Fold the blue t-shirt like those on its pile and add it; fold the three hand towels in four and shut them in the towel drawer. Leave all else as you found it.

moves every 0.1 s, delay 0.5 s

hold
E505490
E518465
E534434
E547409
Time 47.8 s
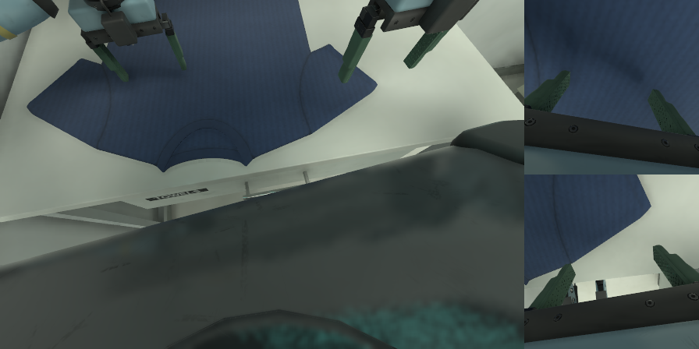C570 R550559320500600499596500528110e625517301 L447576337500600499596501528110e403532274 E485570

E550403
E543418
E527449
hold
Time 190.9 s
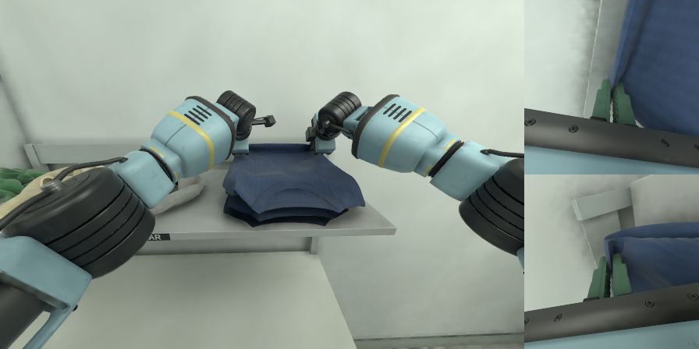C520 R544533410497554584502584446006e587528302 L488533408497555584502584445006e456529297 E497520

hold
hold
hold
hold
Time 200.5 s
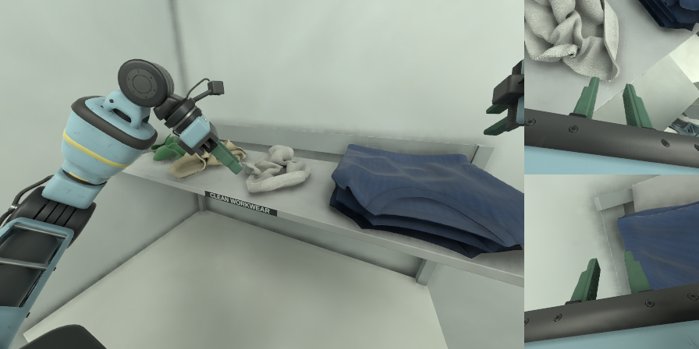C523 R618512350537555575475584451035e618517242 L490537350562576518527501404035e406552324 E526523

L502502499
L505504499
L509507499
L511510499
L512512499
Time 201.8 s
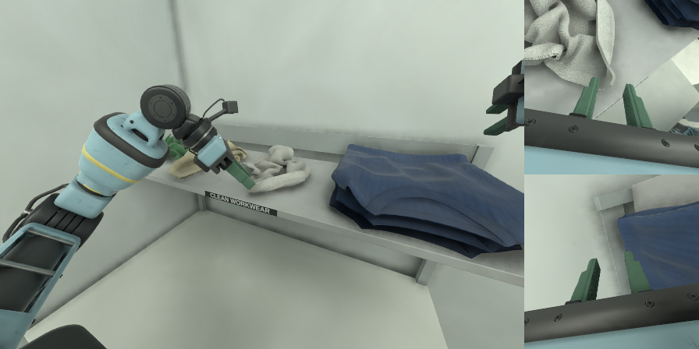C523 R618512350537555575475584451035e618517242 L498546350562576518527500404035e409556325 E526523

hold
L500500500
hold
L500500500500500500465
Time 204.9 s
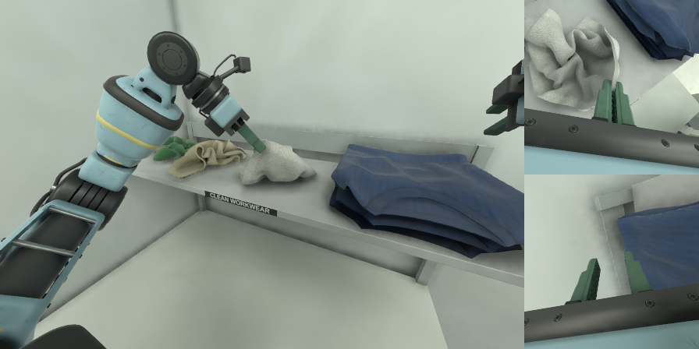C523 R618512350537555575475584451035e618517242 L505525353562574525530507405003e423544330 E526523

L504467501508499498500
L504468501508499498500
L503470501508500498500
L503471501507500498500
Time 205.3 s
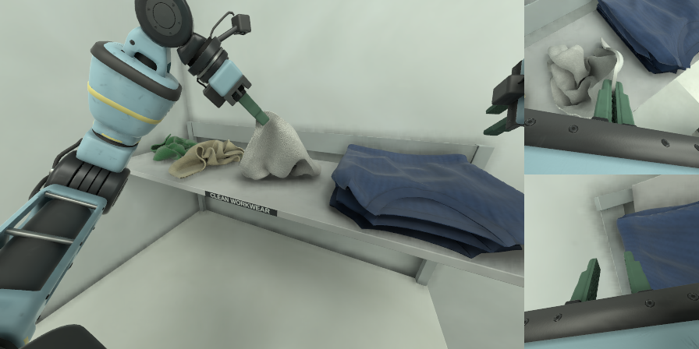C523 R618512350537555575475584451035e618517242 L506508354564568535531519407003e428532329 E526523

L503473501507499498500
L503475500507499498500
L503477500506500498500
L503479500505500499500
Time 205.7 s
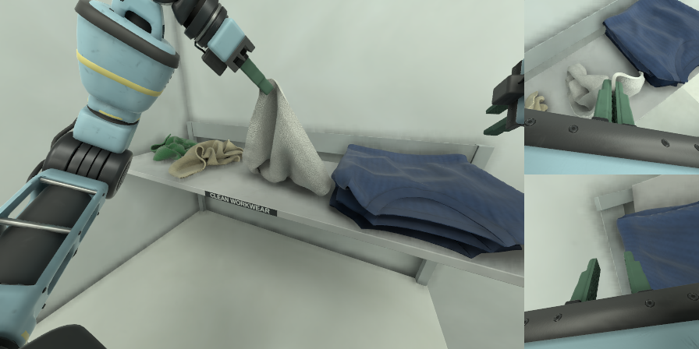C523 R618512350537555575475584451035e618517242 L508494355565562544532529410003e432524328 E526523

L502483501504499499500
L502486500504499499500
L501488500503500499500
L501491500502500499500
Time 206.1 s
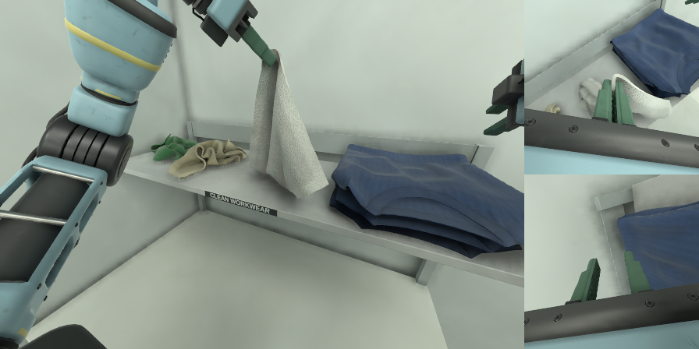C523 R618512350537555575475584451035e618517242 L510482355567555550534537414003e436518325 E526523

L501496500
L500499500501500500500
hold
hold
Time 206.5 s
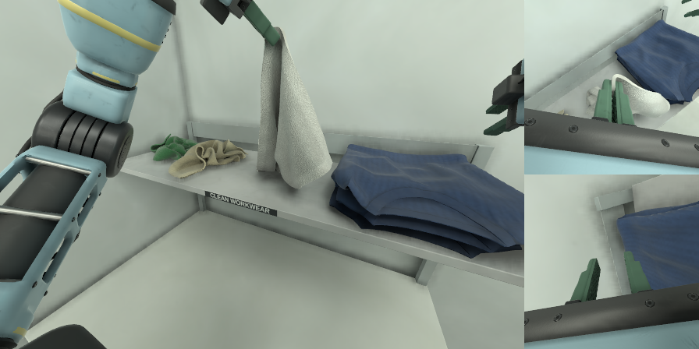C523 R618512350537555575475584451035e618517242 L510475355567552553535542416003e438515324 E526523

hold
hold
hold
hold
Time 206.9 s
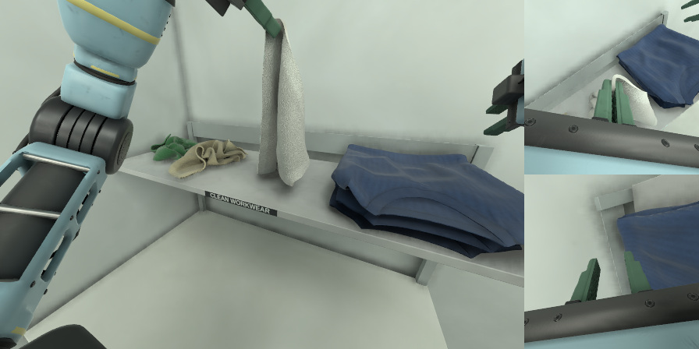C523 R618512350537555575475584451035e618517242 L511473355567550554535543417003e438513324 E526523

hold
hold
hold
hold
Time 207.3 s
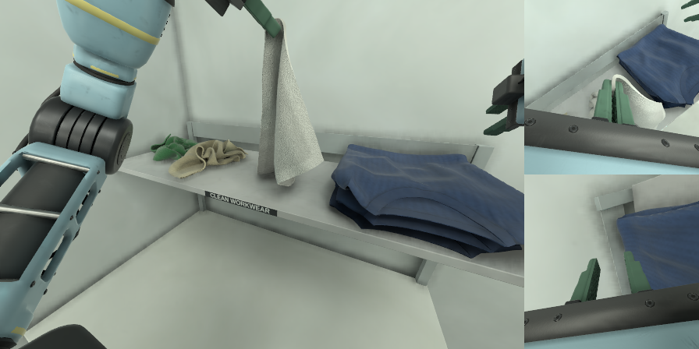C523 R618512350537555575475584451035e618517242 L511473355567550554535543417003e438513324 E526523

B499501500
B496503500
B489508500
B482514500
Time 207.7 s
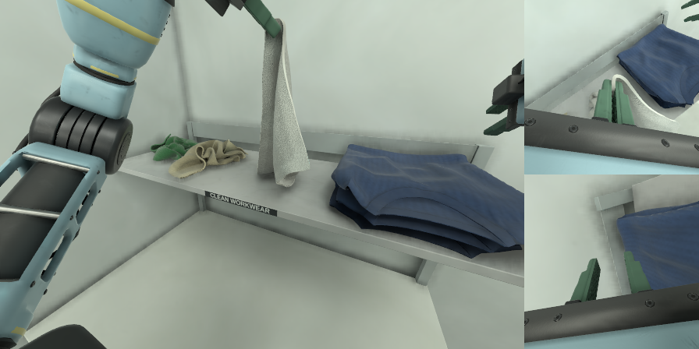C523 R618512350537555575475584451035e618517242 L511473355567550554535543417003e438513324 E526523

B475519500
B470524499
B465528499
B461530500
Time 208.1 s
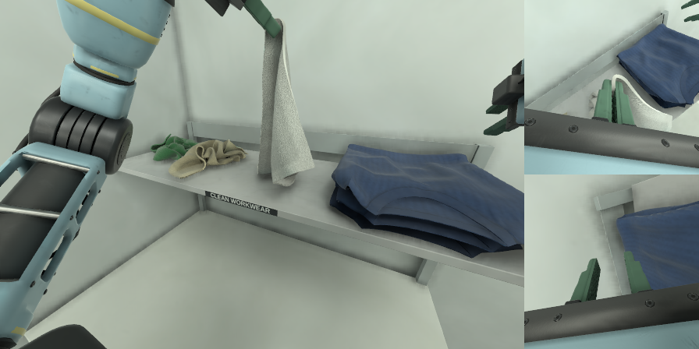C523 R618512350537555575475584451035e616517241 L511473355567551554535543417003e436513323 E526523

B458532500
B456535499
B454536499
B454536499
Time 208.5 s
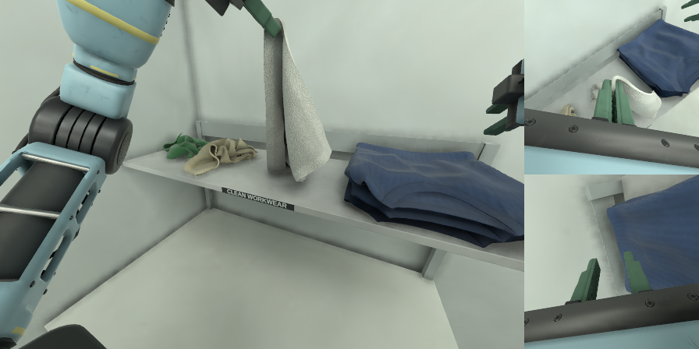C523 R618512350537555575475584451035e615517241 L511473355567550554535543417003e435513322 E526523

B455535500
B457533500
B460531499
B464528499
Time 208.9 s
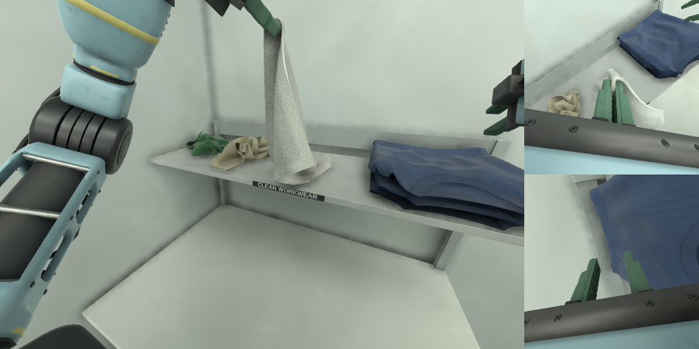C523 R618512350537555575475584451035e615517241 L511473355567550554535543417003e435513322 E526523

B468525500
B473521500
B480516500
B486510500
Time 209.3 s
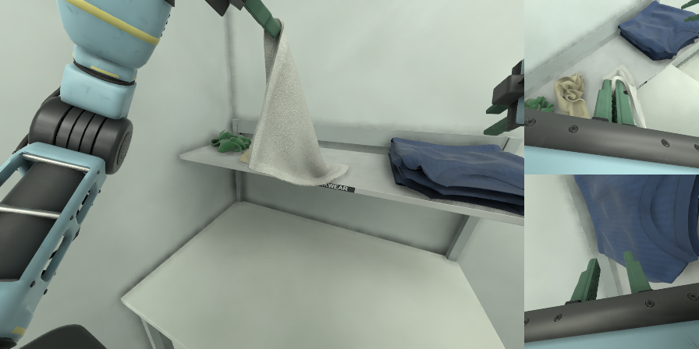C523 R618512350537554575476584451035e616517241 L511473355567550554535543417003e436514323 E526523

B493505500
hold
hold
hold
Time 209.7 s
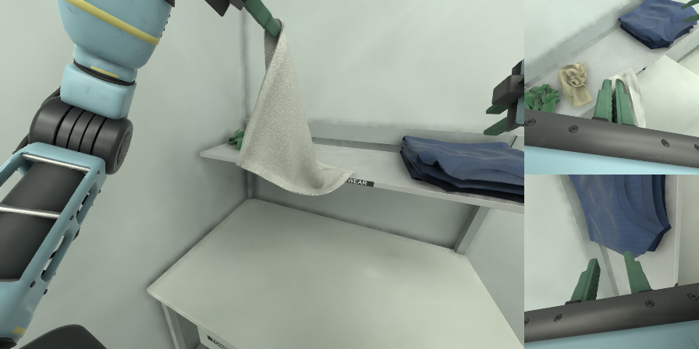C523 R618511350537554575476584451035e618517242 L511473355568550554535543417003e438514323 E526523

hold
hold
hold
hold
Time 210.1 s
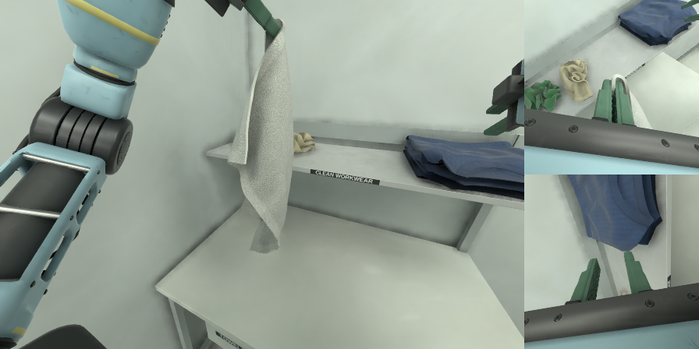C523 R618512350537554575476584451035e618517242 L511473355567550554535543417003e438514324 E526523

hold
R500500500
E494501
E475505
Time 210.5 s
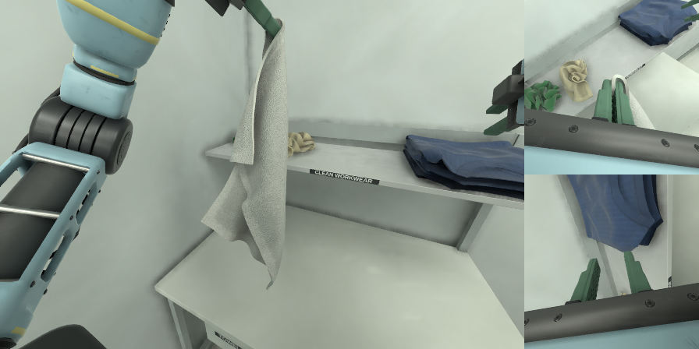C523 R618512350537554575476584451035e618517242 L511473355567550554535543417003e438513324 E526523

E453509
E442511
E454509
hold
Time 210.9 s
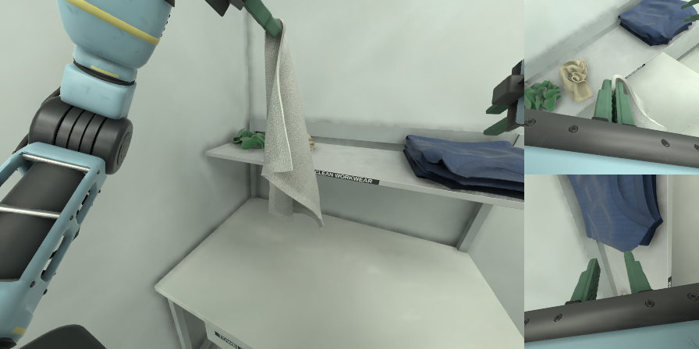C523 R617512350537555575476584451035e618517242 L511473355567550554535543417003e438513323 E526523

hold
hold
hold
hold
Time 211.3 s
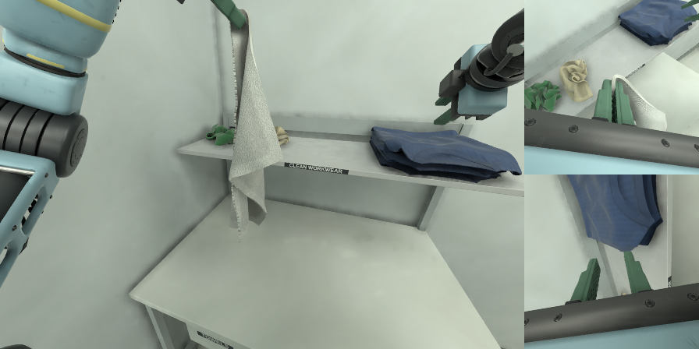C525 R593511369522555581485584448035e613516263 L487472354556550566550543425003e421513310 E515525

hold
hold
hold
hold
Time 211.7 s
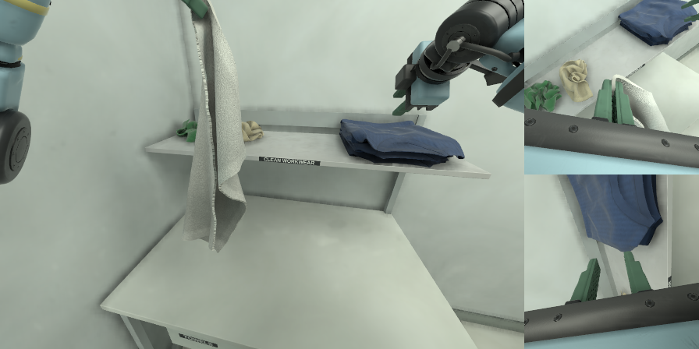C525 R584511375517555582488584447035e611516270 L479472353552550569554543428003e417512305 E512526

hold
hold
hold
hold
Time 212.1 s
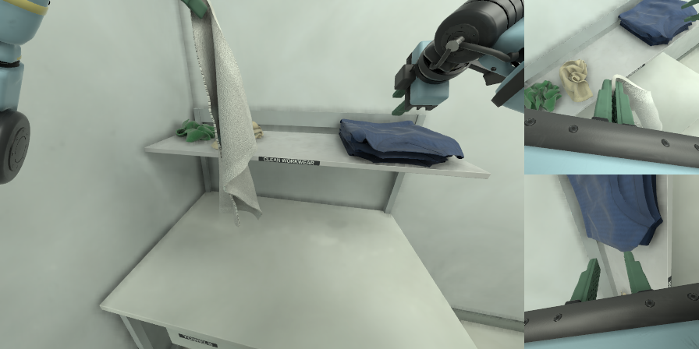C525 R584511375517555582488584447035e611516270 L479472353552550569554543428003e417512304 E512526

hold
hold
hold
hold
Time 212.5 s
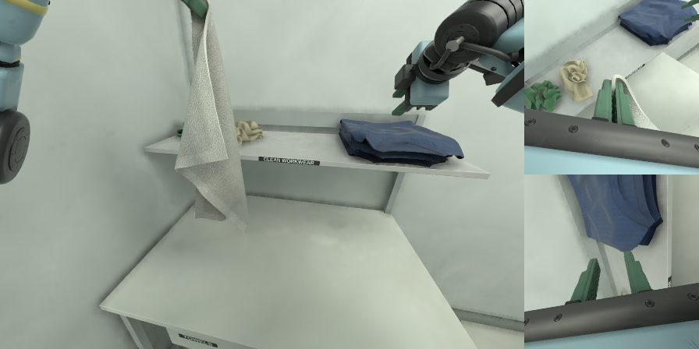C525 R584511375517555582488584447035e611516270 L479472353552550569554543428003e417512304 E512526

hold
hold
hold
hold
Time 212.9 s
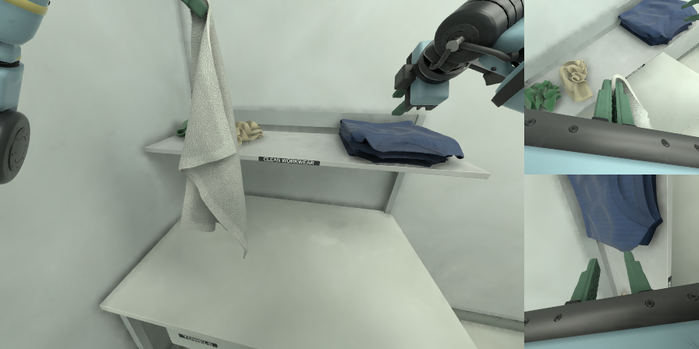C525 R584511375517555582488584447035e611516270 L479472353552550569554543428003e417512304 E512526

hold
hold
hold
hold
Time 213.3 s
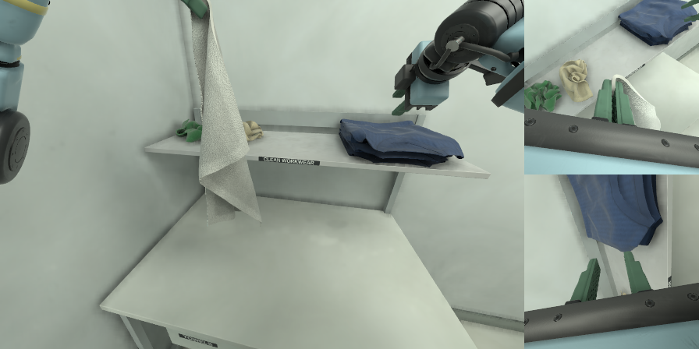C525 R584511375517555582488584447035e611516270 L479472353552550569554543428003e417512304 E512526

hold
hold
hold
hold
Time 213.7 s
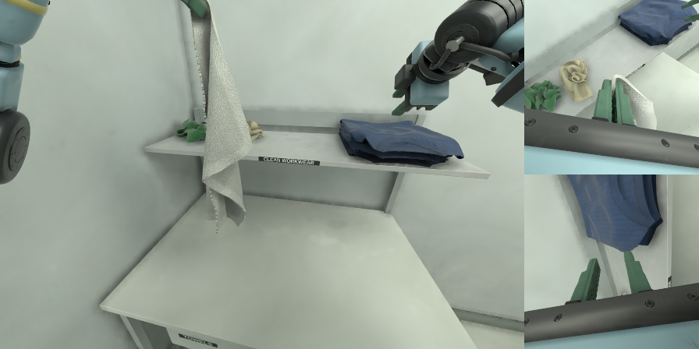C525 R584511375517555582488584447035e611516270 L479472353552550569554543428003e417512304 E512526

hold
hold
hold
hold
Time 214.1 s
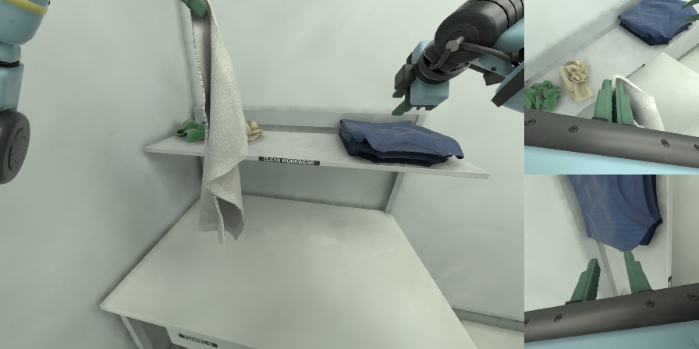C525 R584511375517555582488584447035e611516270 L479472353552550569554543428003e417512304 E512526

hold
hold
hold
hold
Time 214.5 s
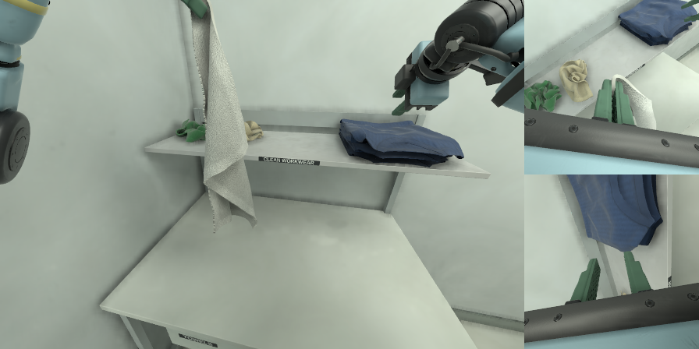C525 R584511375517555582488584447035e611516270 L479472353552550569554543428003e417512304 E512526

hold
hold
hold
hold
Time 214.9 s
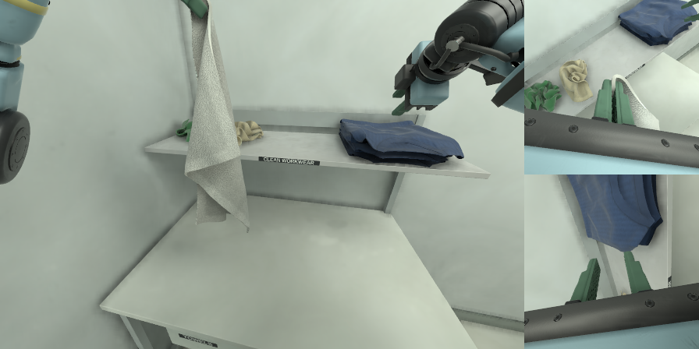C525 R584511375517555582488584447035e611516270 L479472353552550569554543428003e417512304 E512526

hold
hold
hold
hold
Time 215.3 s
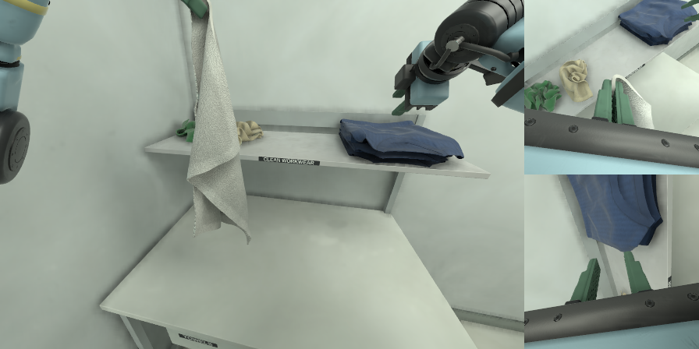C525 R584511375517555582488584447035e611516270 L479472353552550569554543428003e417512304 E512526

hold
hold
hold
hold
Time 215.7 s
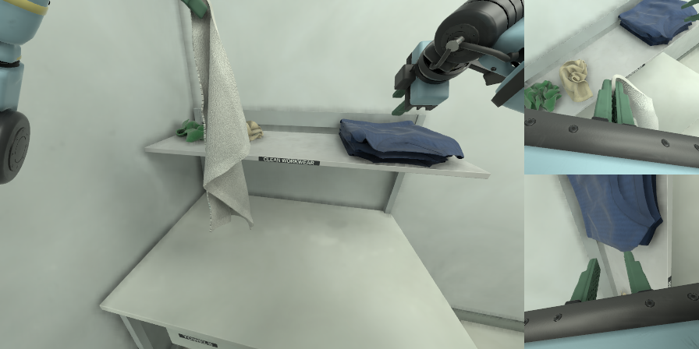C525 R584511375517555582488584447035e611516270 L479472353552550569554543428003e417512304 E512526

hold
hold
hold
hold
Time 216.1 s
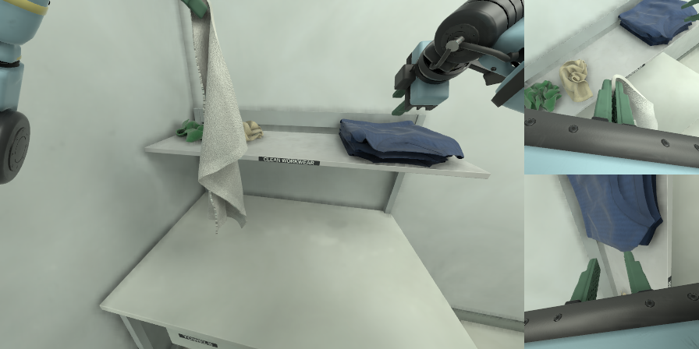C525 R584511375517555582488584447035e611516270 L479472353552550569554543428003e417512304 E512526

hold
hold
hold
hold
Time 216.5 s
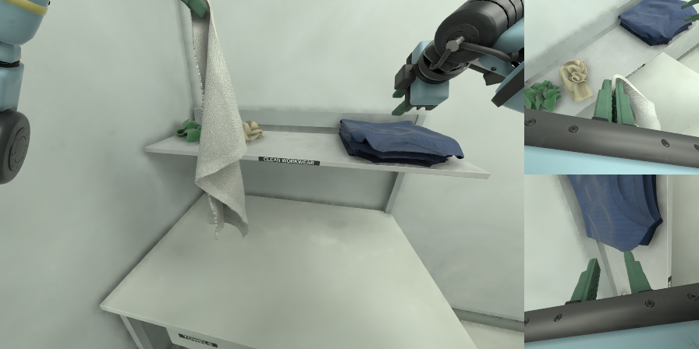C525 R584511375517555582488584447035e611516270 L479472353552550569554543428003e417512304 E512526

hold
hold
hold
hold
